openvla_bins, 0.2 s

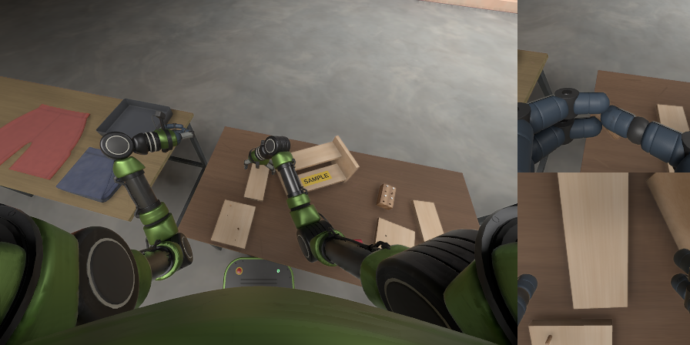R 4 -18 898, 3 40 92, 99 13 -9, 118, tips 0 -68 146, 12 67 147, -12 67 147. L -279 -162 699, 16 -46 87, 98 16 -10, 0, tips 0 6 129, 12 -5 129, -12 -8 131. Base. Head 0 60. Camera 909, 0 -50 -87

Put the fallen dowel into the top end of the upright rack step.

126 131 156 110 126 134 239 128 128 128 128 128 128 128 128 128 128 128 128 129 129 129 0 128 128 128 128 128 128 128 128 128 128 128 128 128 128
